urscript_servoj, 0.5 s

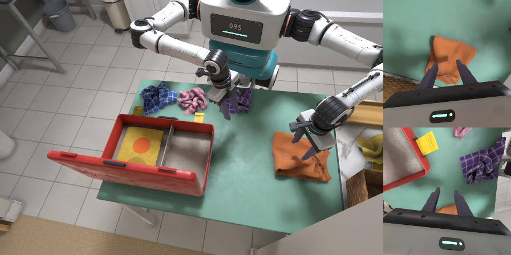R joints 103 11 -91 96 -76 76 10, 396 81 129, 0 24 -97, -96 26 7, 46. L joints 100 67 -93 100 97 -95 -15, 445 364 104, -1 -3 -100, -75 -66 3, 60. Torso joints 284. Base. Camera 917 225 932, -43 -28 -86, -41 91 -9
servoj([1.7949, 0.1846, -1.5925, 1.6695, -1.3256, 1.3249, 0.1805]) # right
rq_move(164) # right
servoj([1.7481, 1.1663, -1.6226, 1.7434, 1.6911, -1.6645, -0.2611]) # left
rq_move(135) # left
set_torso([0.284])
set_base([0.000, 0.000, 0.0000])

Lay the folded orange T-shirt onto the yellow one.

servoj([1.7538, 0.1261, -1.6083, 1.6243, -1.3637, 1.1930, 0.5184]) # right
servoj([1.7396, 1.1992, -1.6138, 1.7708, 1.6738, -1.6719, -0.4300]) # left
set_base([0.000, 0.000, -0.0002])
